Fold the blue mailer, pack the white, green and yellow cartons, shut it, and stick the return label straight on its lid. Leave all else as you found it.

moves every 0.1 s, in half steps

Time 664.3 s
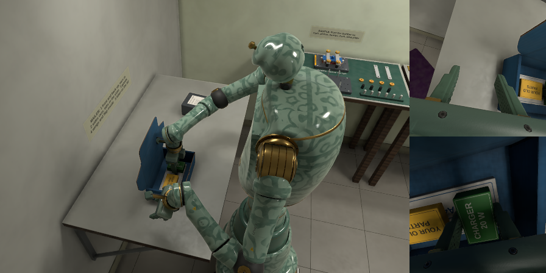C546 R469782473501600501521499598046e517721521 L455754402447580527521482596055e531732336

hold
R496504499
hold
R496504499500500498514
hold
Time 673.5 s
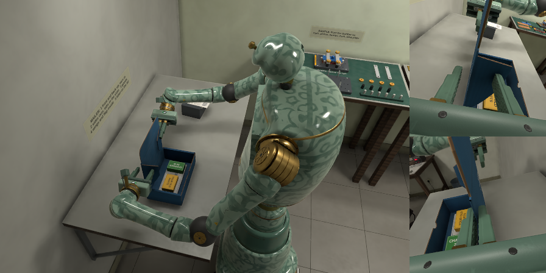C546 R452744485481530407402500520005e532726538 L443743439520529594598501479048e498728362

L496504528
L496504519500500500486
hold
L496504501500498500476
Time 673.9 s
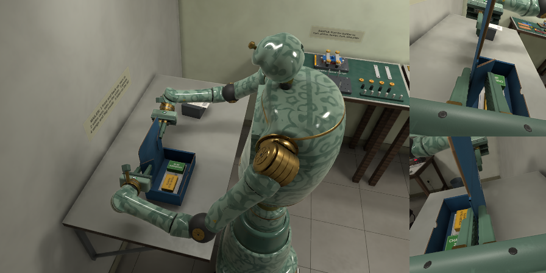C546 R452744484481530407402500520005e532726538 L443743445520529594598501479023e498728364

hold
hold
hold
hold
hold
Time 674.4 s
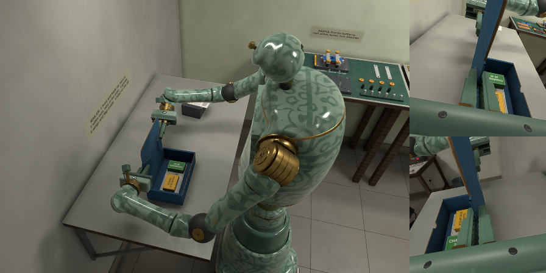C546 R452744484482530406402500518005e531725537 L443743445520529594598501478005e498728364

R499504496501504504500 L498506500501498504500
R515508493505504523500 L514510497505498523500
R534512489509504545500 L533514493509496545500
R548518484512504557500 L547520490512496557500e591558487
